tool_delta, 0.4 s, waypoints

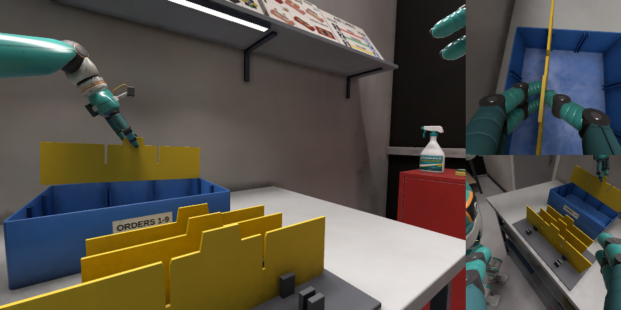R 193 -82 127, -82 52 25, 16 -20 97, 126, tips 0 -75 146, 12 74 147, -12 74 147. L -275 6 581, 42 84 34, 55 6 -83, 0, tips 0 7 144, 12 -7 146, -12 -7 146. Base. Camera 236, 0 7 100, 100 0 0

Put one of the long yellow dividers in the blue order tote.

R501499500500500500500 L497501512500502501500t500474484i500522488m500523487 B500500500
